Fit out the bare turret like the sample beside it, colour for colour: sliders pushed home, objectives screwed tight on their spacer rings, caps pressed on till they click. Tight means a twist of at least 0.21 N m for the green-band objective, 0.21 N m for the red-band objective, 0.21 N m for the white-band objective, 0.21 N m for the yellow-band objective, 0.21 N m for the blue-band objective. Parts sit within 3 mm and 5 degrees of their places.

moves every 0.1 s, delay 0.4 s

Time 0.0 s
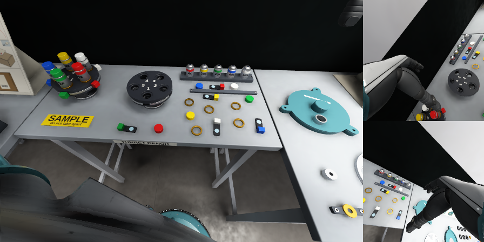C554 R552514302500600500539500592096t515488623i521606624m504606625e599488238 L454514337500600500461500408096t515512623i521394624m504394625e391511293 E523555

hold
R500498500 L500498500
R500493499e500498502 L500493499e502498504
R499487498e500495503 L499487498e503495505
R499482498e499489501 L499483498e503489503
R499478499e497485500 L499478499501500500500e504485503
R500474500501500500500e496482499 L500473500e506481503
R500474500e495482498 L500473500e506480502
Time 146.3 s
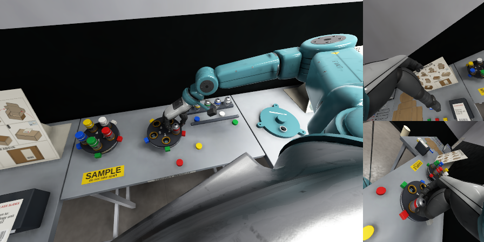C553 R496619325500600500401500485024t513527624i524565625m507566625e587548325 L375516267500600500552500415096t515512623i521394624m504394625e377522201 E469554

R500500500500524500500i496483494
R500500500500523500500
R500500501500523501500
R501499501500518500500t513535485i496482493
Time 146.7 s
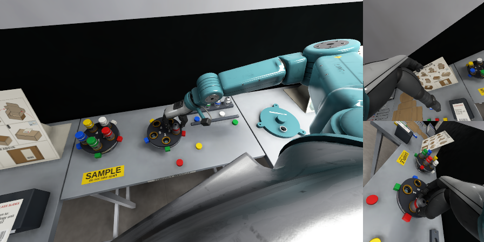C553 R496619325500600500402500519023t510527624i525564625m506566625e590550324 L375516267500600500552500414096t515512623i521394624m504394625e377522200 E469554

R501499501500512500500
R501500501500509500500t515534486
R500500500500498500500
Rt517534486
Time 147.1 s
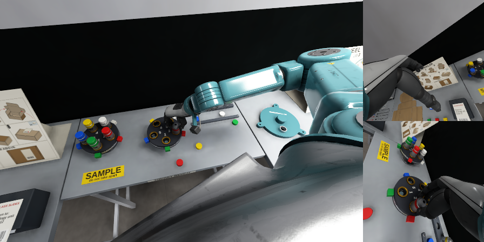C553 R496619325500600500413500550022t508528624i525564625m506566625e589554323 L375516267500600500552500414096t515512623i521394624m504394625e377522201 E469554

hold
hold
Rt516535485
Rt512526492i497487496m500487495
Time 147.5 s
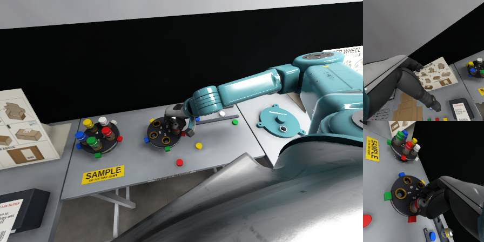C553 R496619325499600500418499557022t508528624i524564625m505566625e588556323 L375516267500600500552500415096t515512623i521394624m504394625e377522201 E469554

R500499500t504508499i499496499m500496499
Rt500499500i500501500m500501500
R500498500t500499500i500501500m500501500
R501496500t501501500i500499500m500499500
R501488500t501501500i500500499m500500499
R503482503t501497499i500503499m500503499
R512482514500501500500t503491499i499509499m500509499
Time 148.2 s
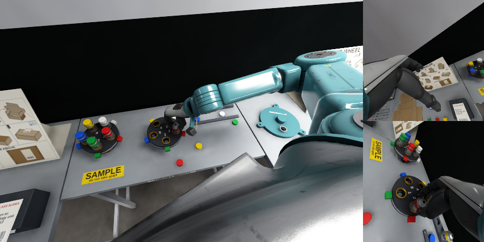C553 R496619325500600500417500555025t508526624i525565625m505567626e588555323 L375516267500600500552500415096t515512623i521394624m504394625e377522200 E469554

R522488526500502500500t504493500i499508500m501507500
R530496535500502500500t504496501
R533504539500502500500t503499501i500501501m501500500
R534509541500502500500
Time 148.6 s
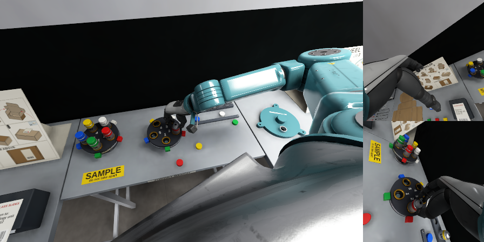C553 R497615325499600500417500556025t509526624i525566625m505567625e589553323 L375516267500600500552500415096t515512623i521394624m504394625e377522200 E469554

R535512540500502499500
R535513540500502499500t501501500
R534514540500502500500
R533516539500502500500
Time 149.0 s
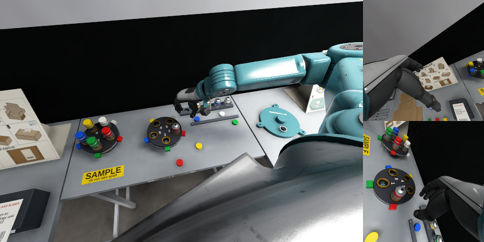C553 R508612339499600500419499558041t513519624i524574625m506575625e600548318 L375516267500600500552500414096t515512623i521394624m504394625e377522200 E469554

R532517538
R528516533501501500500
R522514525501502500500
R514511516e496500504
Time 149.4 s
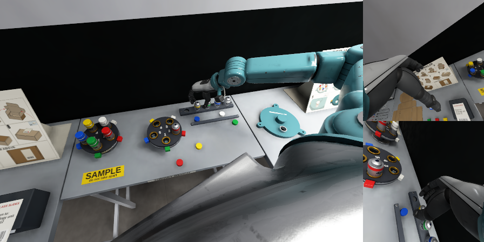C553 R521616354500600500420500560040t514519624i524574626m507574625e605546313 L375516267500600500552500414096t515512623i521394624m504394625e377522200 E469554

R507508509
R503504504
R501503501
hold
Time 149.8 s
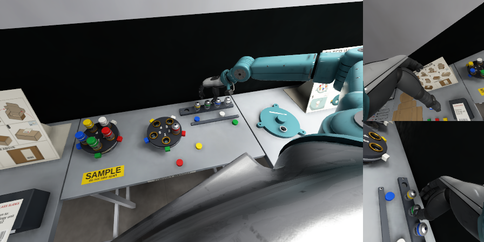C553 R535624370500600500422500562040t515519624i524574626m507574625e605547313 L375516267500600500552500415096t515512623i521394624m504394625e377522200 E469554

R500501500
hold
hold
hold
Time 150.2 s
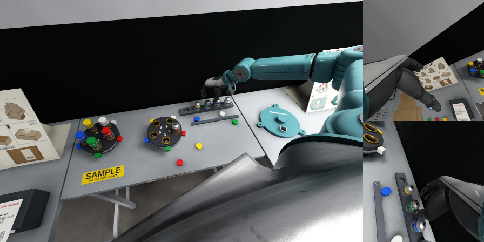C553 R537626373500600500422500563040t515519624i524574626m507574625e604547314 L375516267500600500552500415096t515512623i521394624m504394625e377522201 E469554

R499508501500499499500
R498516501t500503500i500496500m500497500
R498520501500499500500t500505500i500494500m500495500
R500518501t500505500i500494500
R500511500t500505500i500494500m500495500
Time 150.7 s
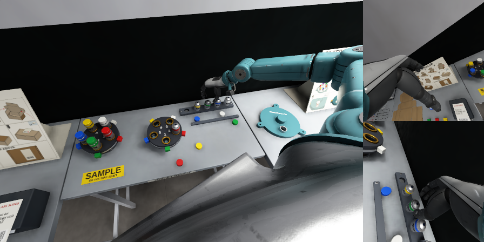C553 R537627373500600500422500563040t515519624i524574626m507574625e604547314 L375516267500600500552500414096t515512623i521394624m504394625e377522201 E469554

Rt500504500i500494500m500495500
Rt500505500i500499499m500495500
Rt500501500i499497499m500499500
Rt501509498i499494499m500497499
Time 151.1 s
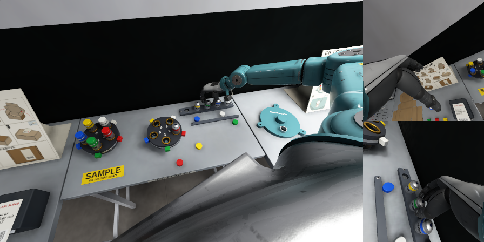C553 R537635373500600500421500562030t515524624i524569626m506570625e601550316 L375516267500600500552500415096t515512623i521394624m504394625e377522201 E469554

Rt502516496i498490498m500494498
hold
Rt501516496i499489497m499492497
Ri499489497
Rt502517495
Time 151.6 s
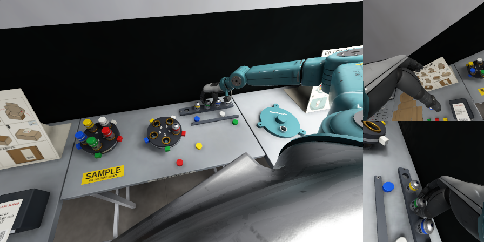C553 R537635373500600500421500562026t515526625i524566626m507567625e600550316 L375516267500600500552500414096t515512623i521394624m504394625e377522201 E469554

R500499500t502518495
R500490500i498489497
R499478499500498500500
R495469494500489500500t502520494i498488497m500491497
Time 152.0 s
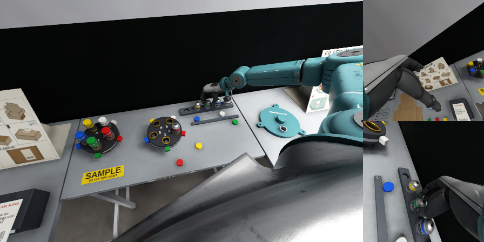C553 R537635373500600500421500562024t515526625i525565626m506566625e601550316 L375516267500600500552500415096t515512623i521394624m504394625e377522201 E469554

R489465486499477500500t503521493i498487496
R483467481500467500500t503522493
R479471477500461500500
R478474475499458500500i497487496
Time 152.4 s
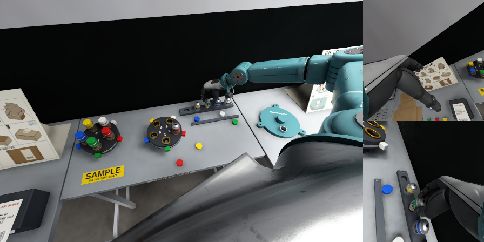C553 R537631373500600500421500561024t515526624i525565626m506566625e602548315 L375516267500600500552500415096t515512623i521394624m504394625e377522200 E469554

R478477475499457500500
R478480475499457501500e477500517
R478482475499457501500e474498518
R478483475500457500500
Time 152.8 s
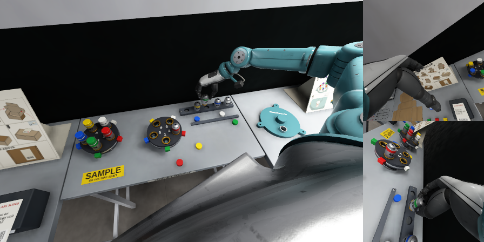C553 R529616364501600500401501513024t514527624i525565626m506566625e602546316 L375516267500600500552500414096t515512623i521394624m504394625e377522201 E469554

R478485475500457499500
R478486476500458499500
R478487475499458500500
R478488475499457500500
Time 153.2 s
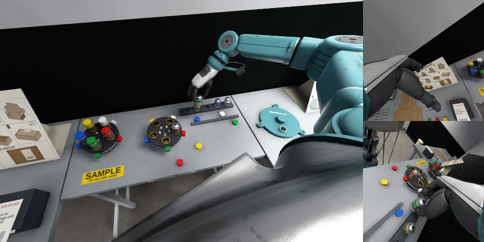C553 R521608355500600500409500459024t514527624i524565626m506566625e594546322 L375516267500600500552500415096t515512623i521394624m504394625e377522200 E469554

R478489475500457500500e458497512
R479491475500458499500e457495510
R479493475500459499500e457496507
R479496475500459500500e458499504
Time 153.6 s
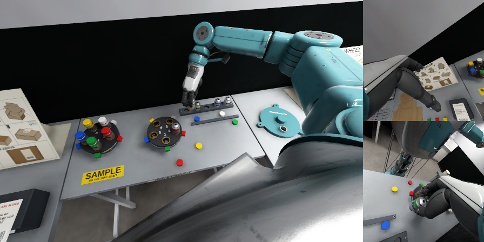C553 R511601343500600500458500409024t514527624i524565626m506566625e579547329 L375515267500600500552500415096t515512623i521394624m504394625e377522201 E469554

R478497475500458500500e457490502
R478501475500458500500e455477500
R479504475500458500500e453470497
R480511476500459500500e453479493
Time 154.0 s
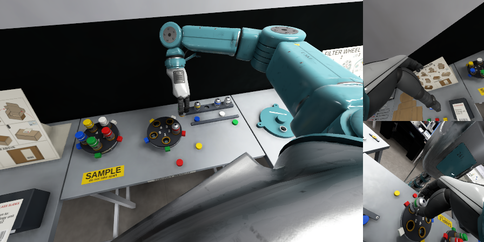C553 R503598333500600500512500401024t514527624i524565626m506566625e561546333 L375516267500600500552500415096t515512623i521394624m504394625e377522201 E469554

R481519477500461500500e459498491
R485525482500469500500e468510491
R490528488500480500500e479514493
R495523494500490500500e488511495
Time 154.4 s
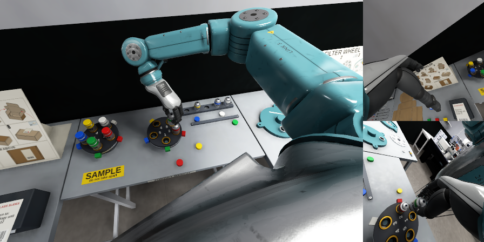C553 R493599321500600500574500433024t514527624i524565626m506566625e542538333 L375516267500600500552500415096t515512623i521394624m504394625e377522200 E469554

R498515498500496500500
R499507499
R500504500
hold
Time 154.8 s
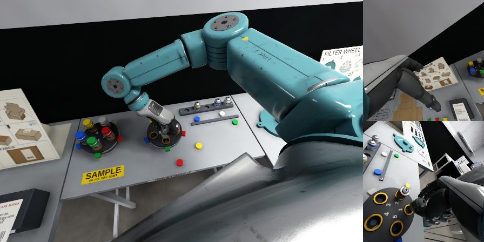C553 R487609315500600500594500466024t514527624i524565626m506566625e527540330 L375516267500600500552500415096t515512623i521394624m504394625e377522201 E469554

hold
hold
hold
hold
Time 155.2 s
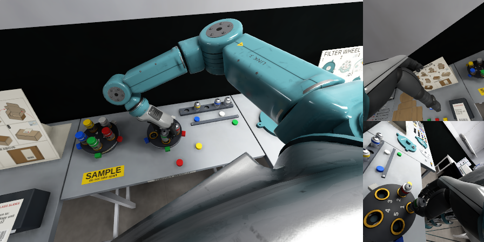C553 R486614314500600500595499469024t514527624i524565626m506566625e526543329 L375516267500600500552500414096t515512623i521394624m504394625e377522200 E469554

R501501499
R501503499
R501505499
R500505500
R500505500
R500505500
R500505500
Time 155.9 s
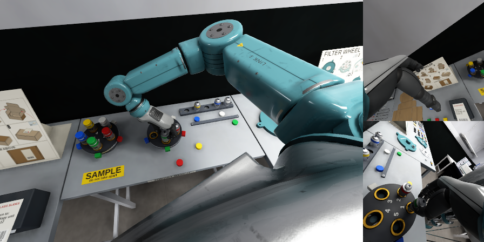C553 R487615314500600500595500469024t514527624i524565626m506566625e526543329 L375516267500600500552500415096t515512623i521394624m504394625e377522200 E469554

R500505500
R500504500
hold
R500499500
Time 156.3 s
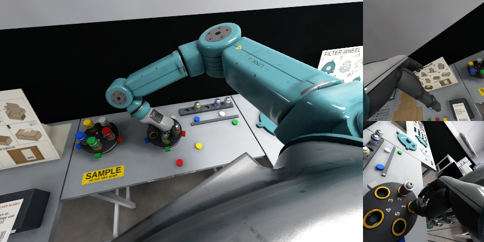C553 R487617314500600500595500469024t514527624i524565626m506566625e526544329 L375516267500600500552500415096t515512623i521394624m504394625e377522200 E469554

hold
hold
hold
hold
hold
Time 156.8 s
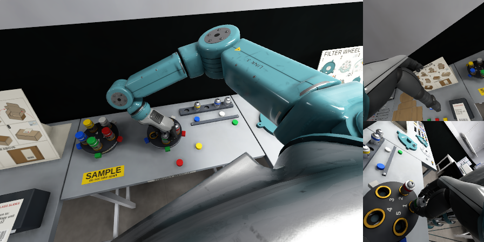C553 R487618314500600500595500469024t515526624i524565626m506565625e525545328 L375516267500600500552500414096t515512623i521394624m504394625e377522200 E469554

R501500499501515501500
R501501499501532501500
R500501499500546501500e523506507
R500501499499554501500
R500501499499558501500e540505509
R500501499500560500500
R500501499500560500500e551501505
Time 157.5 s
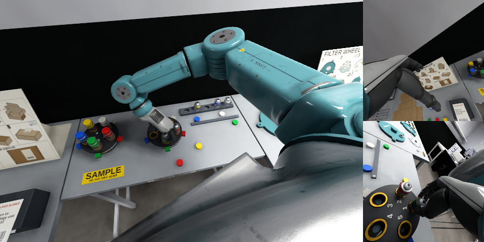C553 R487618314500600501586501449024t514526624i524565626m506565625e528547329 L375516267500600500552500414096t515512623i521394624m504394625e377522200 E469554

R501501500500559501500
R501501500500559501500e553495498
R501501500500558501500
R500500500500548501500e534486496
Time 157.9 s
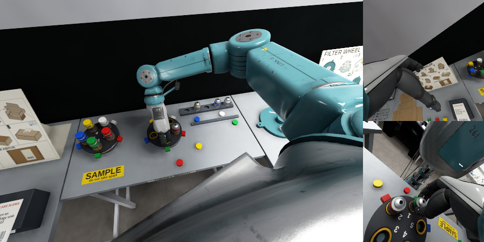C553 R487618314500600501507501400024t514526624i524565626m506565625e544548333 L375516267500600500552500414096t515512623i521394624m504394625e377522200 E469554

R501501500500538501500
R501501500500533501500e513484498
R501501500500532500500e512493497
R501501499499531500500t505522493m500491496e515509495
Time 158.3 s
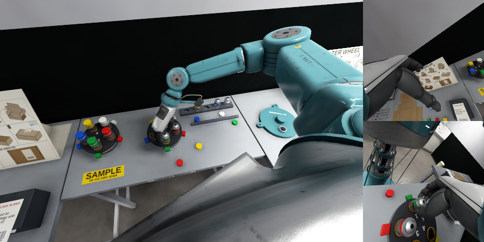C553 R487619314500600501429501429024t513526624i524565626m506565625e566547333 L375516267500600500552500414096t515512623i521394624m504394625e376522200 E469554

R501501499500531500500e518526492
R501501499500532500500e516535490
R501501499500538500500e510543487
R501501499501547500500
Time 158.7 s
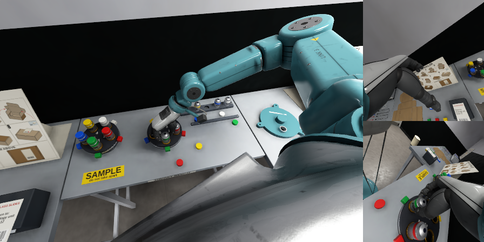C553 R487618314500600501406500466024t513526624i524565626m506566625e574541331 L375516267500600500552500414096t515512623i521394624m504394625e377522200 E469554

R501501500501554500500
R500500500500558500500
R500500500500555500500t503512497i498492498m500494498
R500500499501547500500t500501500i500499500m500499500e456528496
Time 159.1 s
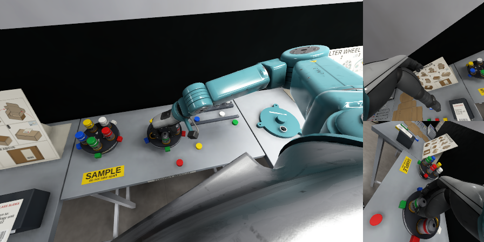C553 R487618314500600500401500515024t513527624i524565626m506566625e580554327 L375516267500600500552500414096t515512623i521394624m504394625e377522200 E469554

R501499499501526499500t499499500i500501500m500501500
R501498499501495499500t500499500i500502500m500502500
R501498500501469499500t500498500i500502500m500502500
R501498500500452499500t500498500i500502500m500502500
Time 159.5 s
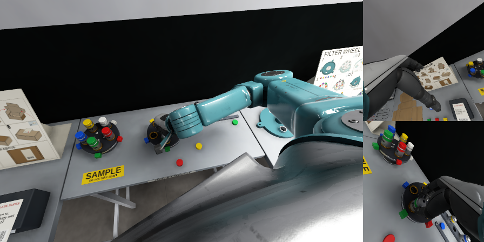C553 R487618314499600499450500586024t514527624i524566626m506566625e568570325 L375516267500600500552500415096t515512623i521394624m504394625e377522200 E469554

R500499500500444499500t500494500i500507499m500506500e541465503
R500500500500444500500t501496500i499506499
R500499500500448500500i499504499e516465505
R500499500499456501500i499500500m500499500e501461509
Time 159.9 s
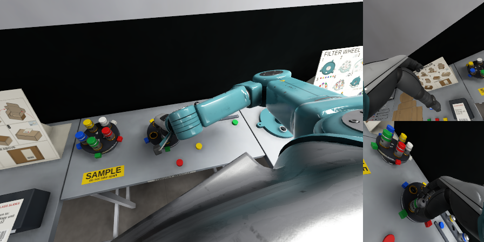C553 R487618314500600500436500577030t514524624i525569626m506569625e567570325 L375516267500600500552500414096t515512623i521394624m504394625e376522200 E469554

R499499501499463501500t501500500i500499500m500499500e491461511
R500499502500467500500e484466510
R500499502500467500500
R499500502500467500500
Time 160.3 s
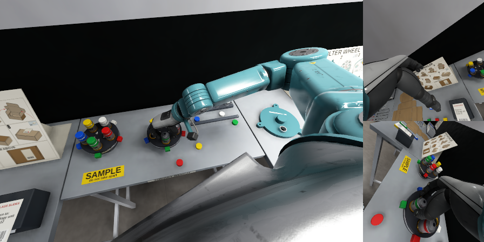C553 R487618313501600501401501517039t514520624i524574625m506575625e580556327 L375516267500600500552500415096t515512623i521394624m504394625e377522200 E469554

R499500501500466500500
R500500499500464500500
R500500499500455499500
R500500500500446499500e457508505
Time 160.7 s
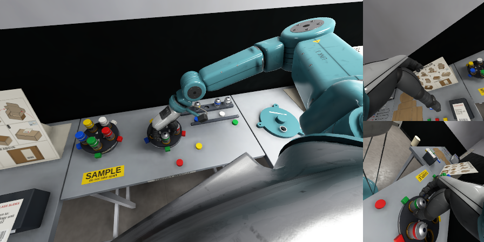C553 R487618314500600501408500460038t515520624i524574625m506574625e575542331 L375516267500600500552500415096t515512623i521394624m504394625e377522201 E469554

R499499500500441500500
R499500500500440500500e447503500
R500501499501440499500
R500500500501440499500e449496494
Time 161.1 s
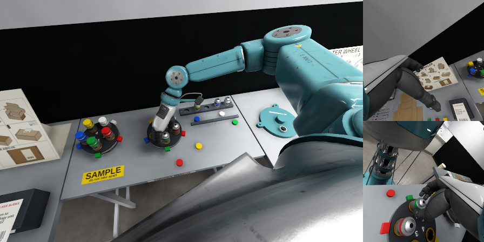C553 R487618314500600501439501421038t515520624i524574625m506574625e566546333 L375516267500600500552500415096t515512623i521394624m504394625e376522201 E469554

R500500500501440499500
R500500501502442499500t500502500i500497500m500497500e462493491
R500502501502450499500t500505500i500495500m500495500
R500503501501463499500i500495500m500495500
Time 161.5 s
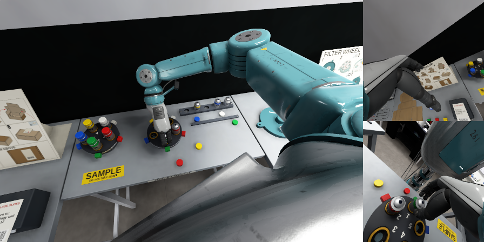C553 R487618314499600500533500406038t515520624i524574625m506574625e544548333 L375516267500600500552500415096t515512623i521394624m504394625e377522200 E469554

R500503501501493500500t500504500i500495500m500495500
R500501500501522500500t500499500i500495500m500495500e509501503
R501501500500543500500i500495500m500495500
R500501501500554501500i499500500m500495500e532504509
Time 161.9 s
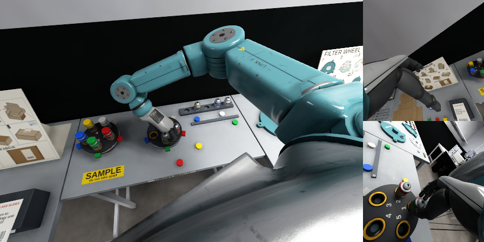C553 R487618314500600500587500451034t515522624i524571625m506571625e528546329 L375516267500600500552500414096t515512623i521394624m504394625e377522201 E469554

R500501501500559501500t501504499i500498499m500499499
R500499501500560500500t501513498i499495499m500496498
R500499501500560500500t502520495i499490497m500492496e552500505
R500500500500560501500t502521494i499490497m499489495
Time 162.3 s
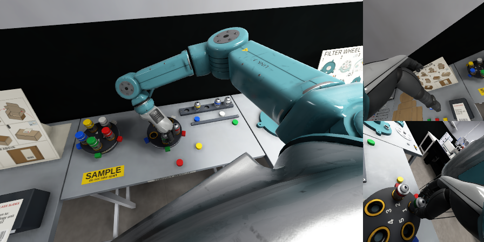C553 R487618314500600500568500427028t515522624i524565626m506565626e531547330 L375516267500600500552500414096t515512623i521394624m504394625e377522201 E469554

R500500500500560501500t503521494i498489497m499488495e554494498
R501499501499558501500
R501499500499548502500e535485496
R501500500500538501500
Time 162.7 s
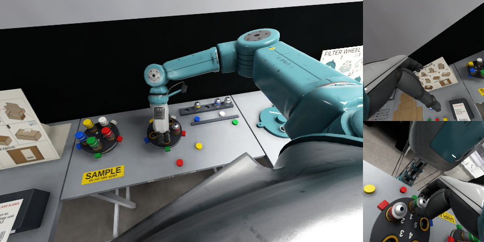C553 R487619314501600501486501401025t514525624i524565625m507565625e550548333 L375516267500600500552500414096t515512623i521394624m504394625e377522200 E469554

R501500501500534500500
R501499500500532500500
R501499499500531501500e516507495
R501500499500532501500e520527491
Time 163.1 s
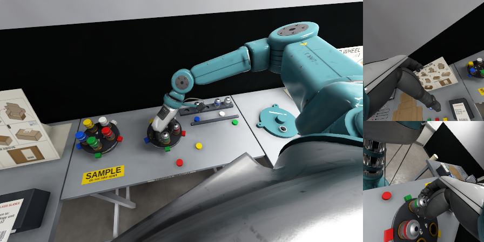C553 R487619314500600500421501439024t514526624i523565625m506565625e569544332 L375516267500600500552500415096t515512623i521394624m504394625e377522200 E469554

R501500499500532501500e518536489
R501500499501538500500e511541488
R501500499501547500500
R501500499501554500500
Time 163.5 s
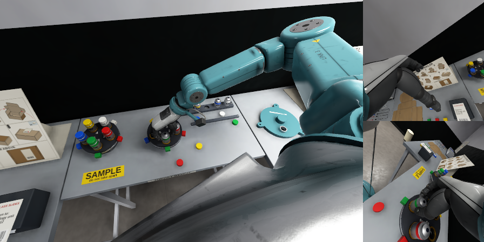C553 R487619314501600500403501477024t514526624i523565625m506565625e575542331 L375516267500600500552500414096t515512623i521394624m504394625e377522201 E469554

R501499500501558501500
R501499499501555501500t501511498i499493498m500493498
R501499499501546501500t499501500i500499500m500499500
R501498499501526500500t499499500i500501500m500501500
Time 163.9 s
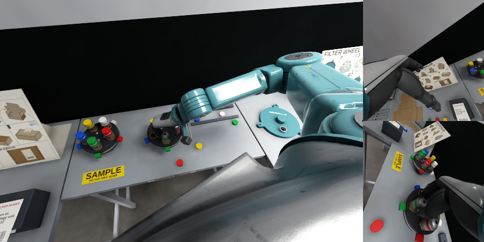C553 R487619314501600500406501533024t514526624i523565626m506566625e579558327 L375516267500600500552500414096t515512623i521394624m504394625e377522200 E469554

R501497499501496499500t500499500i500501500m500501500e501495503
R501496499500469499500t500498499i499502499m500501499
R501497499500451499500t500497499m500502499
R500499499500444500500t500495500i500506499m500506499
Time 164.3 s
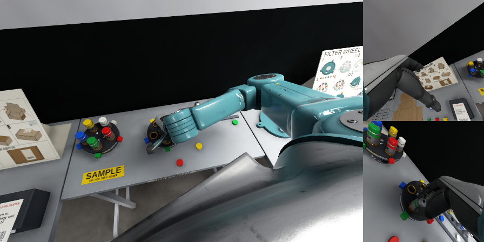C553 R487619314499600500460500592026t514525624i524566626m506567626e564573325 L375516267500600500552500415096t515512623i521394624m504394625e377522200 E469554

R500500499500446500500t501497501i500506500m500506500e532467502
R500499500499450501500
R499499500499456501500i500501500m501501500e504464508
R499499501499462501500e491461511
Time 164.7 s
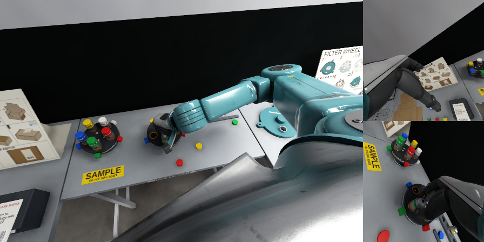C553 R487618314501600500422501562032t514523623i523570625m506569625e572566326 L375516267500600500552500414096t515512623i521394624m504394625e376522200 E469554

R499499502500465500500e485465511
R499499502500466500500i500499500m500499500
R500499501500466500500
R500500500500465500500e484503504
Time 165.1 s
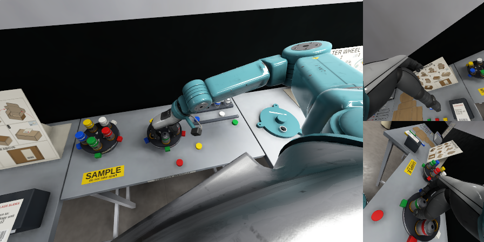C553 R487618313501600500400501497039t515520625i523574625m506574625e580552328 L375516267500600500552500414096t515512623i521394624m504394625e376522200 E469554

R500500499500462500500
R499500499500453500500e468509505
R499500499500445500500
R499500500500441500500e449506503
